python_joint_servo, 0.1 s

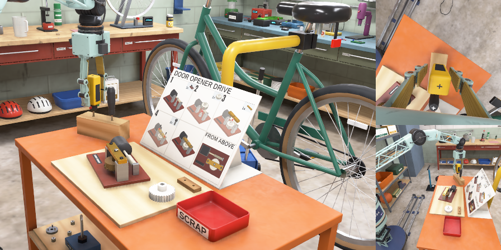R joints -38 64 43 0 73 103, 866 663 994, 0 0 -100, 90 43 0, 76. Torso joints 159. Camera 167 -768 1474, 59 73 -35, 79 -62 4
arm.servo_j([-0.670, 1.120, 0.752, 0.000, 1.271, 1.793])
arm.gripper.move(0.076)
torso.move(0.159)

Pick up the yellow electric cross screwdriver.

arm.servo_j([-0.671, 1.119, 0.753, 0.000, 1.270, 1.793])
arm.gripper.move(0.036)
